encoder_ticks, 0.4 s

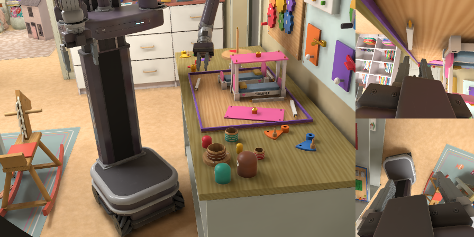R joints 15 11 27 124 0 18 -15, 323 -257 254, 0 0 -100, 0 -100 0, 94. L joints 77 70 16 113 77 43 -26, 242 324 82, 56 -52 -65, 70 72 2, 25. Torso joints 780. Base. Camera 1629 -624 667, -77 44 -45, 53 85 -7
2217,2168,2359,3457,2051,2257,1876,94,2926,2842,2231,3332,2922,2532,1751,25,780,0,0,2048

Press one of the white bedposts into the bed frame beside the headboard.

2217,2168,2359,3457,2049,2256,1879,94,2977,2938,2247,3260,2906,2555,1736,25,780,0,0,2048
